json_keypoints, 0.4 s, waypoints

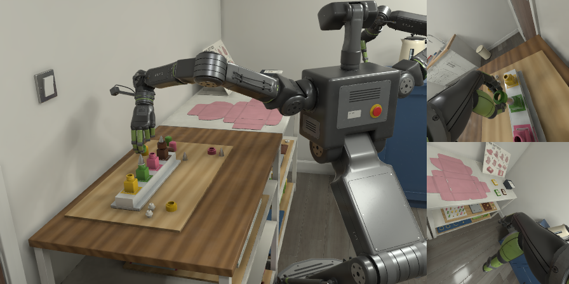R 383 -306 314, 0 0 -100, 100 0 0, 96, tips 15 -12 123, 21 106 124, 4 106 125, -13 107 122, -28 104 102. L 145 703 165, 1 0 -100, 94 -35 1, 27, tips 15 -26 124, 24 -68 125, 6 -68 125, -10 -43 56, -22 -42 51. Base. Camera -1220 925 707, 88 -31 -36, -34 -94 -3
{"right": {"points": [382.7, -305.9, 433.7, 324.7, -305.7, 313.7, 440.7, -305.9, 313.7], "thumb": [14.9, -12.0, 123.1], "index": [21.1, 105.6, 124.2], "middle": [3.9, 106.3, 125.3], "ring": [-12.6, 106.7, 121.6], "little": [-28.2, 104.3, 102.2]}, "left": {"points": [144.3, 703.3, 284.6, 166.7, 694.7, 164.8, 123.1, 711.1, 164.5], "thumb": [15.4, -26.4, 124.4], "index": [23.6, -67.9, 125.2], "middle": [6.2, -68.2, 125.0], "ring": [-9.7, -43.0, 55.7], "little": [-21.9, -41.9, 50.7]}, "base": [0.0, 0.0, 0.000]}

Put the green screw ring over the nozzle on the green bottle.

{"right": {"points": [382.9, -305.9, 433.7, 324.8, -305.6, 313.7, 440.8, -305.8, 313.7]}, "left": {"points": [145.7, 704.4, 279.5, 160.4, 697.8, 159.6, 130.9, 708.9, 159.5], "thumb": [17.1, -47.1, 118.0], "index": [21.8, -56.4, 122.2], "middle": [5.4, -58.0, 121.2], "ring": [-9.8, -43.2, 55.6], "little": [-21.2, -41.1, 51.1]}, "base": [0.2, 0.1, 0.000]}
